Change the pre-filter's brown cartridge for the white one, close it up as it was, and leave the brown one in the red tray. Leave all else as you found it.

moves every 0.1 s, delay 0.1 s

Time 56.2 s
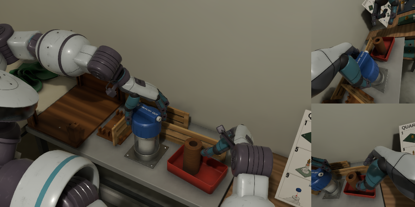C538 R544699452449571549570500572048t521511653i521605655m509555593e533731316 L489705488499600500402499482093t522496654i530380655m505384655e363664540

L499502501500535499500e497521502
L499500501499529499500
L499499501499522499500
L499498500500516499500
L498497500500511500500
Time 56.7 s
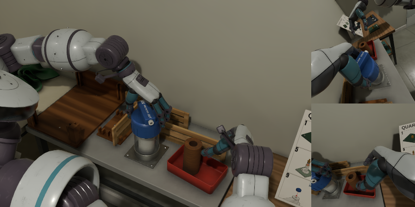C538 R544699452449571549570500572048t521511653i521605655m509555593e533731316 L489705488500600500407500537093t522495654i530379655m505384655e362674540

L498497500499506500500
hold
Lt501464497
hold
L499499500500500500500
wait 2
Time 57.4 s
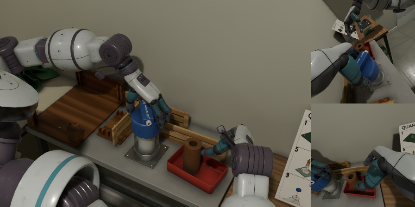C538 R544699452449571549570500572048t521511653i521605655m509555593e533731316 L489705488499600500411499546093t522495654i530379655m505384655e364676540

hold
L500499500
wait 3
L499499500t500466498i500517503
Lt500484500i500508501m500507500
L498496500500500499500t500501500i500501500m500501500
L499489499i500499500m500499500
L501480499
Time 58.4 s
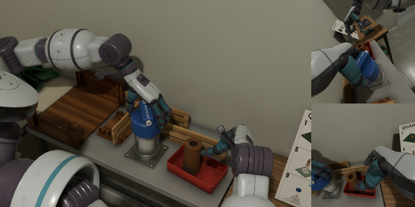C538 R544699453449571549570500572048t521511653i521605655m509555593e533731316 L489704488500600500411500546097t522497654i530378655m505382655e364676540

L505478499500497500500t501500500m500499500
L509484500500493500500t500501500i500499500m500499500
L514492499500491500500t500505500i500495499m500495500
L517498500500491500500t499510500i500494499m500494500e511487497
L518500508500491500500i500495499
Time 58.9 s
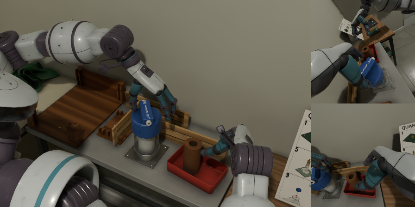C538 R544699452449571549570500572048t521511653i521605655m509555593e533731316 L494696488500600500407500536105t522501654i530374654m505379655e367670540

L520499516500491499500i500499500m501498500
L530500517500491499500
L540501511500491499500i500502501
L541502493500491500500e534490490
L533502476501491500500t499496500i500502500e531485489
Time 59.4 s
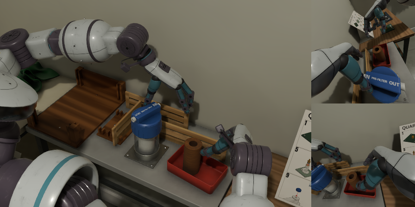C538 R544698453449571549570500572048t521511653i521605655m509555593e533730317 L510696494500600499402500519116t521511653i530373654m506376655e377667537

L515500465501491499500i500502500e518484492
L495500462501491499500i500502500e505486496
L475500471501491499500e487487502
L462501484500491499500t505502500e473488506
L458501506500491499500t505504500
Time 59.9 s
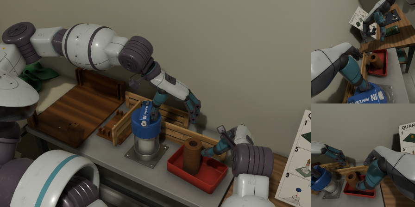C538 R544699452449571549570500572048t521511653i521605655m509555593e533730316 L510697479500600500400500503106t519502654i530376655m506376655e384659534

L461500525500491500500t502507499
L475500540499491501500t499507499
L492501547499491501500t496506499e479502504
L514501544500491501500t495504499e500500500
L530501533501491501500t495500500e520498496
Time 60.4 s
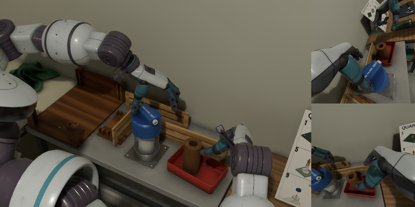C538 R544698453449571549570500572048t521511653i521605655m509555593e533731316 L497697495501600499401500485116t525512652i530376655m506376655e367659538

L539502514501491500500t495497500e534495492
L540501496501491500500t496495501e538490489
L530501477501492499500t499494502e535489488
L515500465501491499500t502494502e525488490
L493501462501491499500e510488494
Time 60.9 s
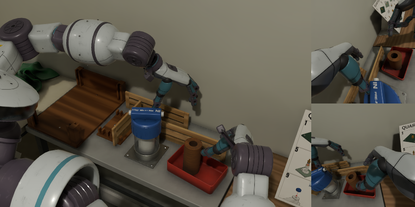C538 R544699453449571549570500572048t521511653i521605655m509555593e533730317 L515697496500600500405500469113t515510652i530376655m506376655e382655534

L475500467500491499500t506499501e494488499
L460501484500490500500t506502500e478489504
L454500503500490500500t504506499e465492508
L459501523500491500500t501507498e462499509
L471502538500492501500t497507498e465502508
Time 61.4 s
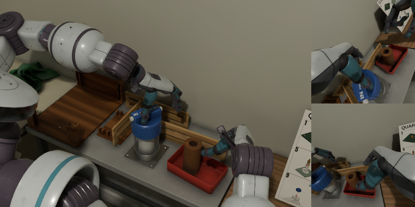C538 R544698452449571549570500572048t521511653i521605655m509555593e533731316 L499698488501600500412501452108t526504655i530376655m506376655e377650534

L492502546499492501500t495506498
L511501545499491501500t494502499
L528501533500491501500t494499500
L538501516501491501500t496496501e536495491
L537501494501491500500t499494501e541489487
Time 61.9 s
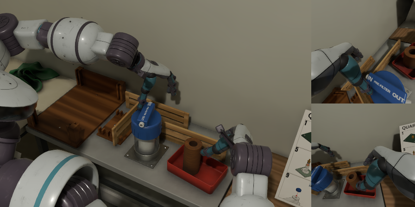C538 R544698453449571549570500572048t521511653i521605655m509555593e533731317 L502698508500600499422499438118t519514651i530376655m506376655e371652536

L530500476501491500500t501494502
L512500464501491499500t504495502
L494502460501491499500t506498501
L474501467501491500500t506501500e498487497
L460500479500491500500t504505499e484489502
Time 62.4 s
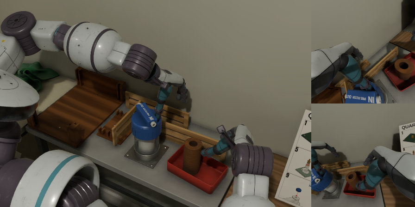C538 R544699452449571549570500572048t521511653i521605655m509555593e533730316 L509699494500600500433500426105t521501655i530376655m506376655e387648530

L458500495500490500500t500508498e477492505
L465501507500491501500t497508498
L476501512500492501500t496506498
L485501511499492501500t495504499
L493500507500495501500
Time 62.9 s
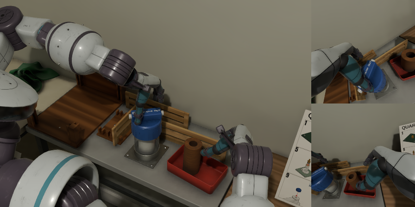C538 R544698452449571549570500572048t521511653i521605655m509555593e533731316 L491699495501600500448501415115t525511653i530376655m506376655e377644532

Lt495499500
hold
Lt496496501
hold
Lt497496501
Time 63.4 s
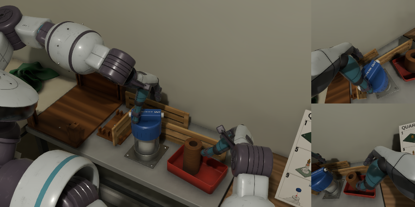C538 R544699452449571549570500572048t521511653i521605655m509555593e533730316 L490699496500600500450501413116t521512652i530376655m506376655e377644532

Lt498495501
L500501500t498495501
L499501494500502500500t498495501
L498502485500504500500
L500509482500505500500t500498500e505501499
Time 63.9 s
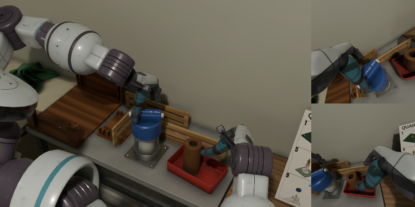C538 R544699453449571549570500572048t521511653i521605655m509555593e533730316 L489699494500600500449500414111t519507653i530376655m506376655e377644532

L502517484500505500500t502501500
L502520490
L501518497t502502500
L500511500
hold
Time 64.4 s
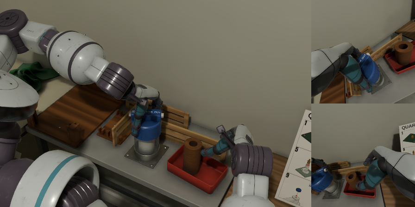C538 R544699453449571549570500572048t521511653i521605655m509555593e533731316 L490707488500600500444500417113t521509653i530376655m506376655e380647532

hold
Lt500498500
Lt501500500i500501500
Lt500501500i500505500m500503500
Li500508500m500507500
Li500509500m500510500
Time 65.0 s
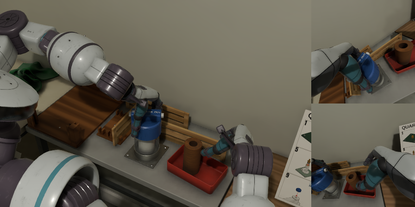C538 R544699453449571549570500572048t521511653i521605655m509555593e533731316 L490708488500600500444500417111t521510653i530380655m506378655e380648533

Li500505500m500511500
Li500505500m500504500
Li500501500m500499499
Lt500488503i500507501m500502500
Lt500473504i500515501m500508499
Lt501461503i500525500m500512499
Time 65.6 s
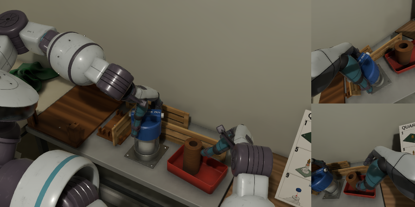C538 R544699453449571549570500572048t521511653i521605655m509555593e533731316 L490708488500600500444500417102t521509653i530386655m506387654e380648533

L500501501500501500500m500512499
L500501501500508500500i499527499m500513499
L501501501500516500500t500470501e484506506
L501501501500517500500
L500501501499515500500
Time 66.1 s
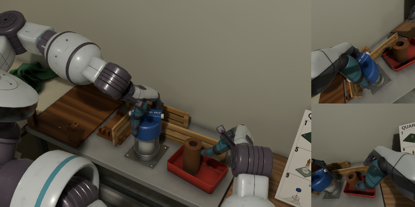C538 R544699452449571549570500572048t521511653i521605655m509555593e533731316 L490708488500600501435501424093t523501655i529386655m505388655e377649534

L500501501499513500500
L500501500499511500500t496469501
L500501500499511500500
L500501500499512500500e489505503
L500501500499510500500t495470501
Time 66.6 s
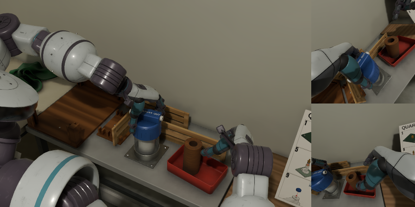C538 R544698452449571549570500572048t521511653i521605655m509555593e533731316 L490708488500600501420500440093t524501655i529387655m505389655e371652536

L500500500499507500500
L500501500499506500500t493470501i501527499m502512499
L500501500500505500500
L500501500500505500500
L500501500499506500500t492470501
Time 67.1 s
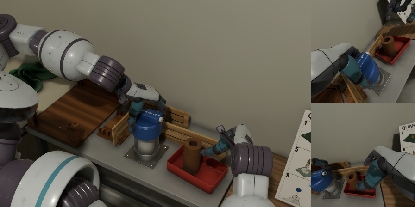C538 R544698453449571549570500572048t521511653i521605655m509555593e533731317 L490708488500600501414501448093t524501655i529387655m505389655e368653537

L499501500499506500500
L499501500499506500500
L500501500500506500500t491470501
L500501500500506500500
L499501500499506500500
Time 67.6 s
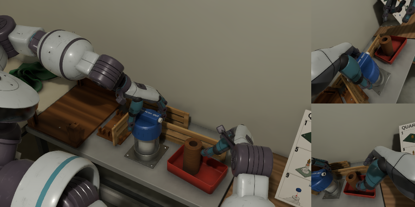C538 R544699452449571549570500572048t521511653i521605655m509555593e533731317 L490708488500600501411501454093t523501655i529387655m505389655e367655537

L499501501499506500500
L499501501500508500500
L500500500500499500500t490470501
Lt487470501
hold
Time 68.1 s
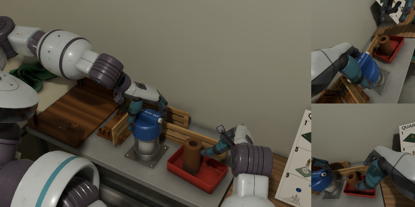C538 R544698452449571549570500572048t521511653i521605655m509555593e533731317 L490708488500600501410501456093t523502655i529387655m505389655e367655537

hold
hold
L498501501499502500500t495483502i500514501m501507500
Lt500498500i500501500m500501500
L498501502t500501500i500499500m500499500
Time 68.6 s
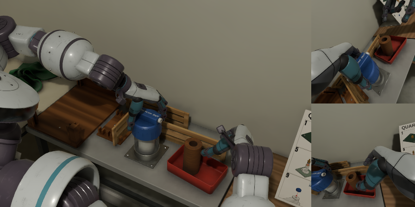C538 R544699452449571549570500572048t521511653i521605655m509555593e533731317 L490708488500600500411500454095t521503655i530386655m506388655e367655537

L498501502499503500500
L499501501t498501500
L499499501i500501500m500499500
L500490500t499503499i499497500m500496500
L500478500t499506498i499491500m500490499e499487497
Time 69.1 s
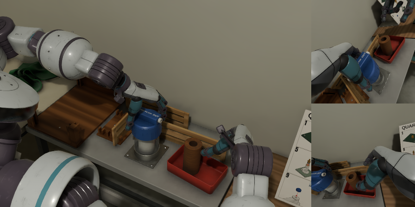C538 R544699453449571549570500572048t521511653i521605655m509555593e533731317 L489707488500600500410500457101t521506654i530383654m506385655e366656538

L500468500t500507498i500490500m500488500e499480495
L498463501i500495500m500492500e494479496
L492463506498500498500m500498500
L485467513495500495500t501500500
L474475522492500490500t500498501
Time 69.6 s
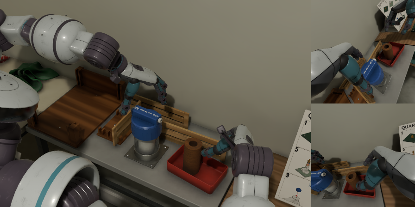C538 R544699452449571549570500572048t521511653i521605655m509555593e533731317 L488689490503600498410501457118t521513652i529374655m505374655e362648536

L465481529490500487500t500498501e433527508
L462485531488500486500t500497501
L465486528489500487500
L473491521491500490500t500499500
L483494514494500494500
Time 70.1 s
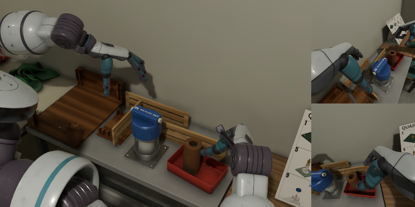C538 R544698453449571549570500572048t521511653i521605655m509555593e533731317 L471679504525595480412514455115t521510653i529374655m505375655e330662539

L492498507497500497500
hold
hold
hold
hold
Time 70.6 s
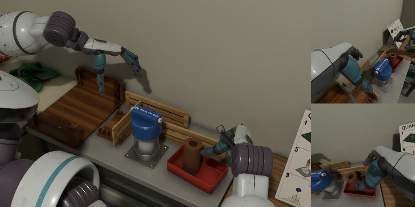C538 R544699452449571549570500572048t521511653i521605655m509555593e533731317 L468678506529593476412516455115t521510653i529374655m505375655e322667538

hold
hold
hold
hold
hold
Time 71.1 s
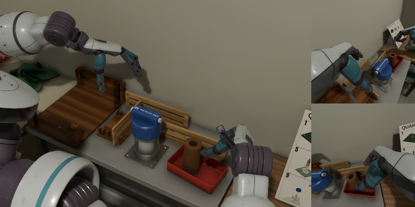C538 R544699452449571549570500572048t521511653i521605655m509555593e533731317 L468678506529593476412516455115t521510653i529374655m505375655e322667538

hold
hold
hold
hold
hold
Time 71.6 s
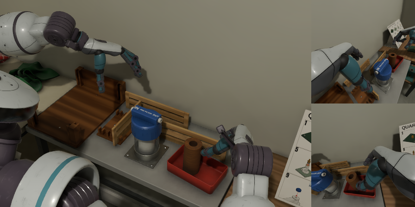C538 R544699452449571549570500572048t521511653i521605655m509555593e533731317 L468678506529593476412516455115t521510653i529374655m505375655e322667538

done
